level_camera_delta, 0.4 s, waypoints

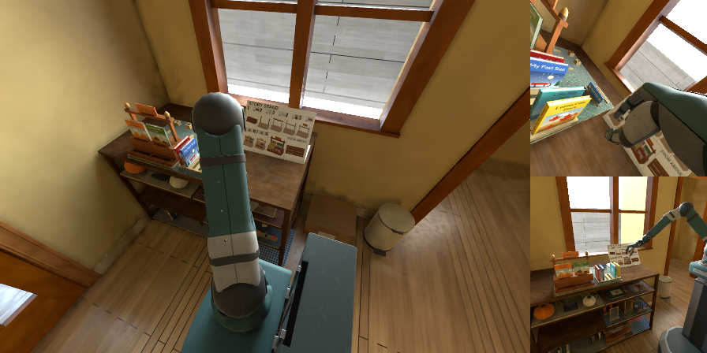R -173 604 772, -9 96 26, -9 -27 96, 12, tips 15 28 124, 16 66 126, 7 43 74. Base. Head -70 47. Camera 843, 0 73 68, 100 0 0

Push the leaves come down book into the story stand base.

R439530535511447446500t500500500i500500500m500500499 B500500500
